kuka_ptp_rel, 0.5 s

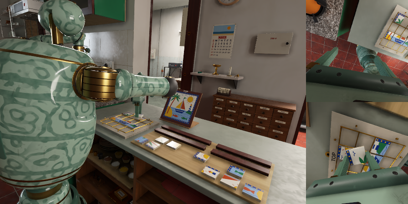R joints 95 20 -89 87 -130 108 101, 528 -69 68, -1 -1 -100, -93 -36 1, 51. L joints 147 64 -108 117 163 -128 98, 400 304 294, 0 0 -100, 0 -100 0, 110. Torso joints 255. Base. Camera -278 -662 413, 82 50 -26, 53 -84 6

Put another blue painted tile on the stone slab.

R: PTP_REL {A1 -1.91, A2 -16.30, A3 2.59, A4 -24.36, A5 -3.28, A6 0.50, A7 17.42}
R: GRIP(45.2)
L: PTP_REL {A1 -0.01, A2 -0.05, A3 0.00, A4 -0.01, A5 0.00, A6 0.02, A7 0.01}
